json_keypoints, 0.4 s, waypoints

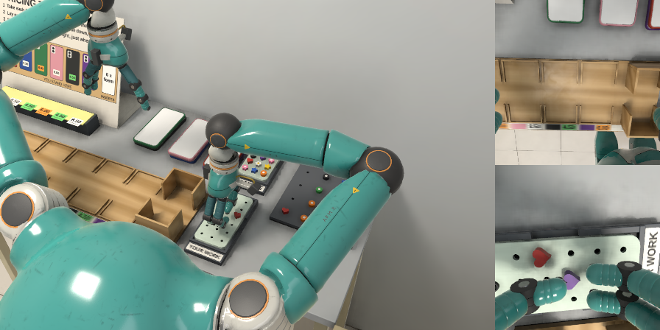R 368 -28 46, -8 -1 -100, -100 -3 8, 14, tips 0 -17 130, 12 15 130, -12 14 130. L 427 267 245, 0 0 -100, 0 -100 0, 126, tips 0 75 145, 12 -74 147, -12 -74 147. Base. Camera -287 -416 928, 65 33 -69, 45 -89 0
{"right": {"points": [377.7, -27.1, 165.6, 385.4, -27.5, 44.6, 351.1, -28.6, 47.3], "thumb": [0.0, -17.0, 130.3], "index": [11.5, 14.6, 130.0], "middle": [-11.5, 14.4, 130.4]}, "left": {"points": [426.7, 266.8, 365.2, 426.8, 193.6, 245.3, 426.6, 339.7, 245.1], "thumb": [0.0, 75.1, 145.4], "index": [11.5, -74.1, 146.5], "middle": [-11.5, -74.1, 146.5]}, "base": [0.0, 0.0, 0.000]}

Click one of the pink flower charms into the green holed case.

{"right": {"points": [465.0, -146.9, 176.0, 484.0, -146.7, 56.2, 448.5, -147.5, 55.8], "thumb": [0.0, -17.3, 129.7], "index": [11.5, 15.5, 131.1], "middle": [-11.5, 15.5, 130.3]}, "left": {"points": [426.8, 266.2, 365.3, 426.9, 193.0, 245.4, 426.7, 339.1, 245.3]}, "base": [-0.2, 0.0, 0.000]}
